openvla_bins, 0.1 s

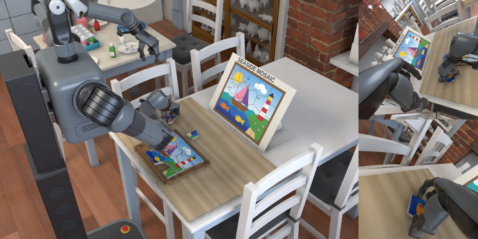R -45 1 1948, 6 79 61, 50 -55 67, 26, tips 17 17 108, 27 76 109, 6 44 73, -13 40 65. L -135 -281 1886, 5 80 59, -96 -13 26, 30, tips 16 -15 124, 26 -78 125, 6 -44 75, -13 -40 66. Base. Camera 1903, -6 -80 -59

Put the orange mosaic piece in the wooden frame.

127 126 125 129 127 126 30 128 129 128 128 127 128 128 128 127 128 128 127 128 128 128 128 128 128 79 128 128 128 128 128 128 128 128 128 128 128 128 128 128 128
